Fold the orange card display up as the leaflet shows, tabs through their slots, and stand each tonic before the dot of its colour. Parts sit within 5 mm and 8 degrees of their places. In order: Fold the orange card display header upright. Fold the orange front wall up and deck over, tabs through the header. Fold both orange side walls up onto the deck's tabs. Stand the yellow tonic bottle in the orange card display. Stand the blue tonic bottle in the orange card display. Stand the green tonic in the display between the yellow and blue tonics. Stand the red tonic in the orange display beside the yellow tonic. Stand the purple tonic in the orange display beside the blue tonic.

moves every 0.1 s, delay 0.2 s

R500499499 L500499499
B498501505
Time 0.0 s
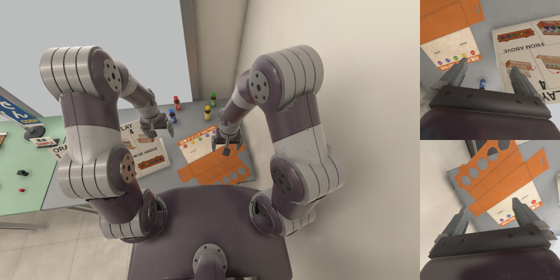C561 R517670333500600499400500496094e529550305 L443665348500600499400500495094e447551307

B493504517
L500499498 B486508532
B480511547
B475514559
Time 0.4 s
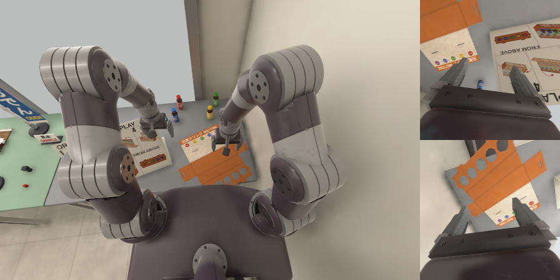C561 R516670333500600499400500496094e529550304 L442665347500600499400500495094e447551307

B471516567
B470516569
B471515567
B474514562
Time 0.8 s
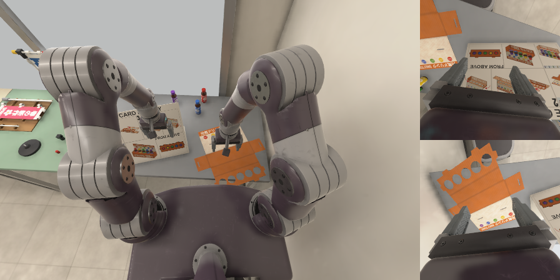C561 R517670333501600499400500496094e531550305 L443665347500600499400500495094e450551310

R503500500 B478512553
B483509539
B490505523
hold
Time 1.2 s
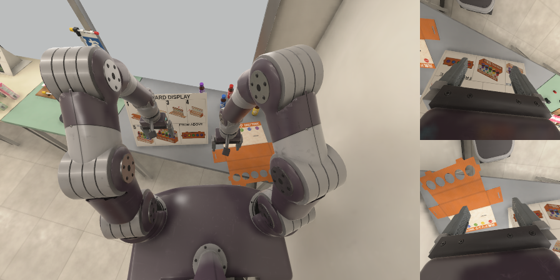C560 R517670334501600499400501496094e529550306 L443665348500600499400500495094e448551308

hold
hold
hold
hold
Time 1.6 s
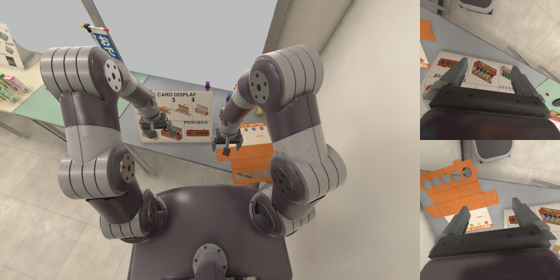C561 R517670333500600499400500496094e528550305 L443665348500600499400500495094e447551307

hold
hold
hold
hold
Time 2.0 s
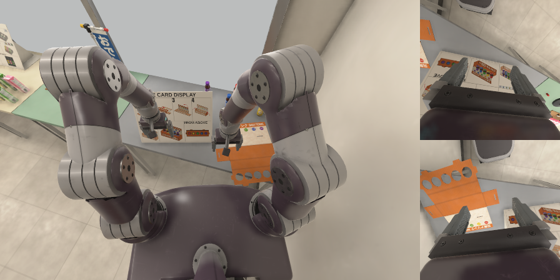C561 R517670333501600499400500496094e529550305 L443665348500600499400500495094e447551308

R511511518501488499476 L521509500502509499481
R522522535503475498460 L542519500504518497462
R527527544504470497460 L551524501504522496500
R527527544504469497462 L552523502504522496476
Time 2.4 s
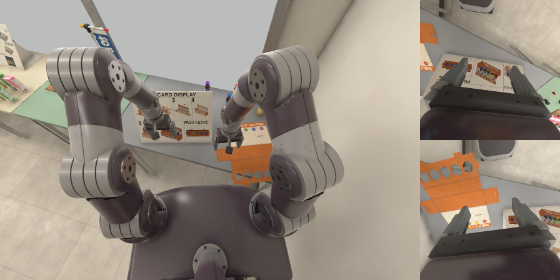C561 R521675341502600501402502478062e530554312 L451669349502600502400502508061e451553310

R526527544504469497500 L551523501505522496500
R526526543504469497476 L551523499505522495481
R526526543505470497500 L551522499505523495500
R526526544505470497500 L551522500505523495482
